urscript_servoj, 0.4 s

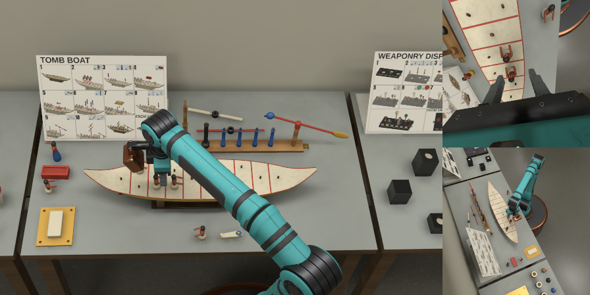R joints -31 -18 107 0 90 -51, 413 212 186, 1 0 -100, -99 14 -1, 52. Camera -588 331 1696, 57 -17 -81, -22 -97 5
servoj([-0.5460, -0.3127, 1.8723, -0.0081, 1.5741, -0.8871])
rq_move(135)

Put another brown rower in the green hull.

servoj([-0.5172, -0.5033, 2.0763, -0.0017, 1.5672, -0.9610])
